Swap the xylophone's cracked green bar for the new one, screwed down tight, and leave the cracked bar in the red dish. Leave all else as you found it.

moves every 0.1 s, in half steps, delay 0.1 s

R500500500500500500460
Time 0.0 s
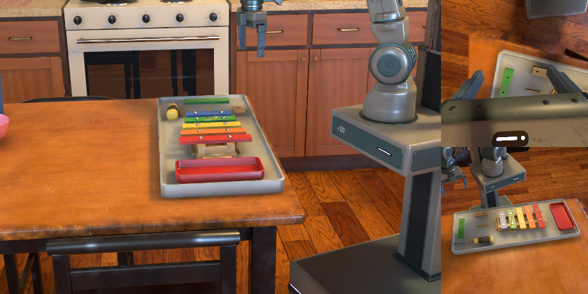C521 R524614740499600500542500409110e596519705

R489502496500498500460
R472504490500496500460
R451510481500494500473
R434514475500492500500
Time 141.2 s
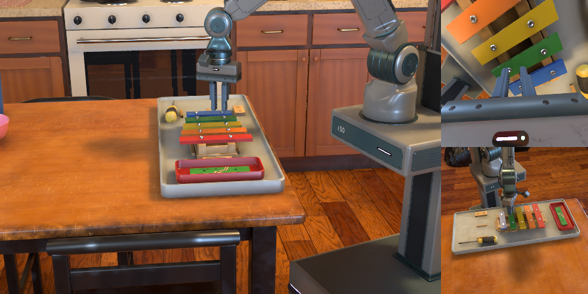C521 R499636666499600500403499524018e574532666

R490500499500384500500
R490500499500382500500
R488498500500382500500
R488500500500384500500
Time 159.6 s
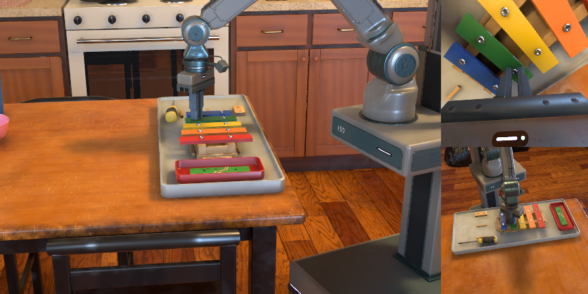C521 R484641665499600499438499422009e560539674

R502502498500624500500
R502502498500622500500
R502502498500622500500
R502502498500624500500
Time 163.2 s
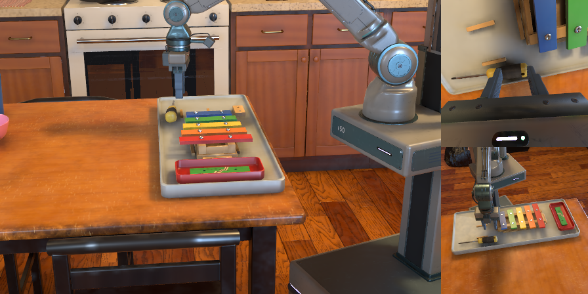C521 R472633693499600499495499400043e553542691

R483500537500386502500
R483500537500388502500
R485502537500388500500
R485502537500388500500
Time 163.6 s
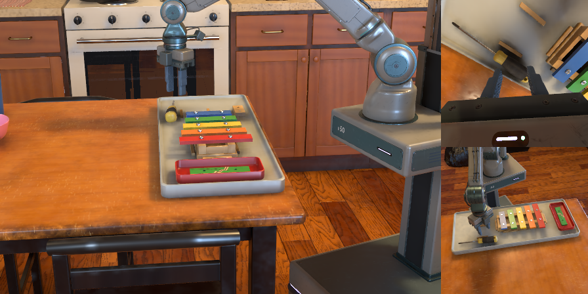C521 R468634701499600499569500428043e551545700

R485500535500394500500
R488500530500408500500
R492500517500442502500
hold
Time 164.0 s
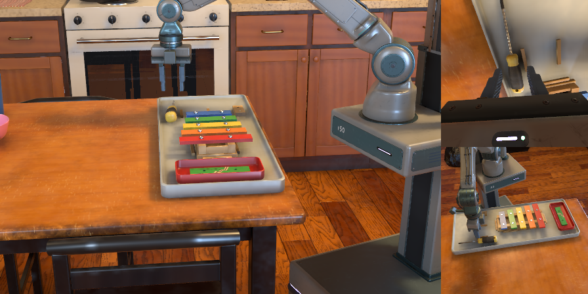C521 R465634709499600499600501500043e549548709

hold
hold
R499508480500500500497
R498514460
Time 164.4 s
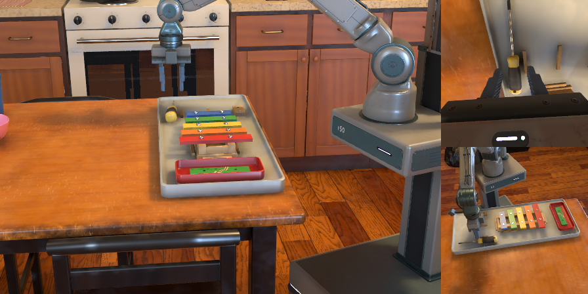C521 R465634709499600499600501504043e549548710

R498520442500502498500
R499522437
R498528446500502500500
R498532460
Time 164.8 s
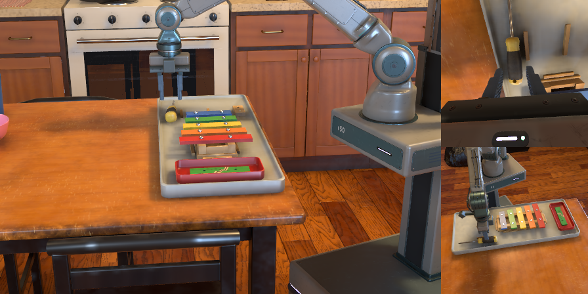C521 R465638697500600499600501503040e547550705

R499536480500502500500
R501540492
R500538498
R500532500
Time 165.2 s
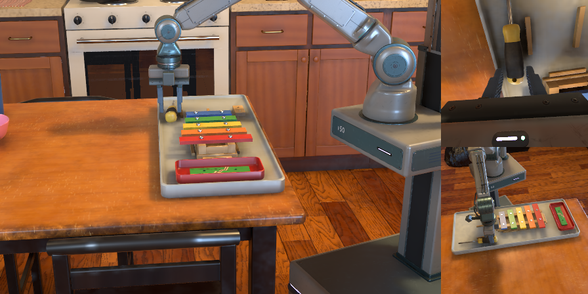C521 R464646693499600499600501502040e545552703

R500518500
hold
hold
R500500500500500500460
hold
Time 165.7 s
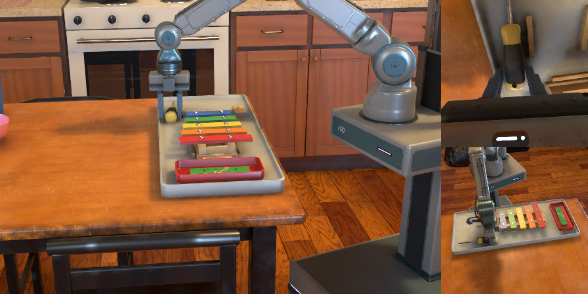C521 R464649693499600499600501502039e544554703

hold
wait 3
R503496504500498500500
R505494507
R505496509500498500500
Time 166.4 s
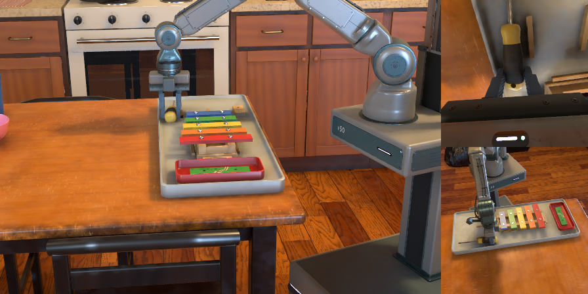C521 R464649693499600499600501503033e544554703

R505504505
R503504504502498500500
hold
hold
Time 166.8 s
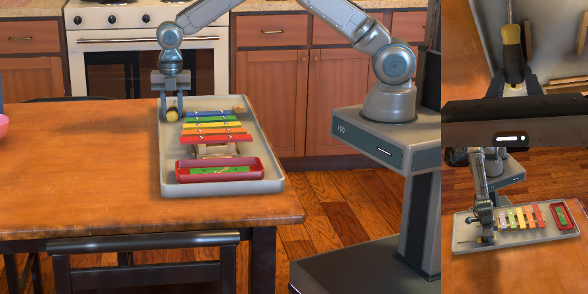C521 R465649695499600500600501504033e544553703

hold
R500500500500500500510
R500500500500500500509
hold
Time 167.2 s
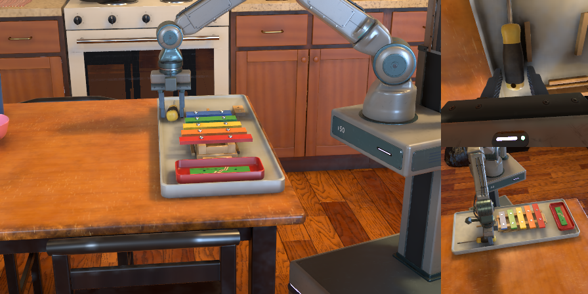C521 R465649695499600500600501505042e544553703

hold
R500502500512500500500
R501506504535500501500
R500508502549500503500
